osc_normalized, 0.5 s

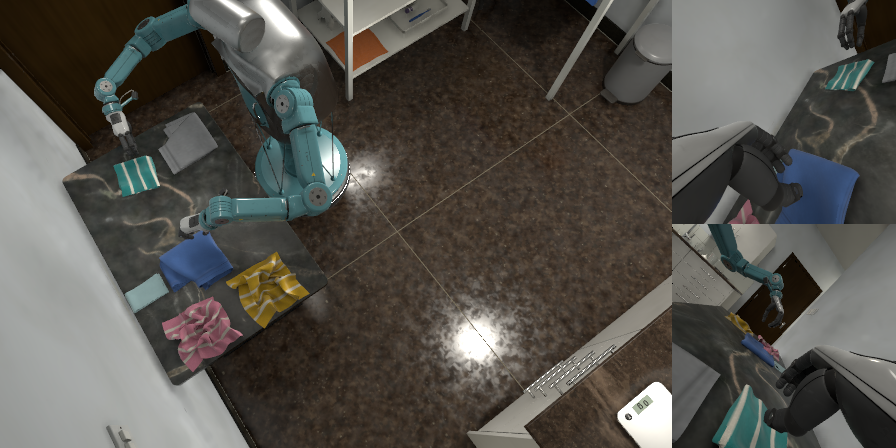R 583 -113 852, 13 49 -86, 23 83 50, 30, tips 15 24 124, 21 69 126, 4 69 126. L 560 330 902, 7 -4 -100, -86 51 -8, 26, tips 15 -26 124, 21 -68 125, 4 -68 125. Base. Camera 500 1079 2409, -20 -31 -93, -81 59 -3

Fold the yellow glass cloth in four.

[0.000, 0.000, 0.000, 0.000, 0.000, 0.000, 0.37, 0.000, 0.000, 0.000, 0.000, 0.000, 0.000, 0.000, 0.000, 0.000, 0.000, 0.000, 0.000, 0.000, 0.000, 0.000, 0.45, 0.000, 0.000, 0.000, 0.000, 0.000, 0.000, 0.000, 0.000, 0.000, -0.174, 0.789, 0.000]
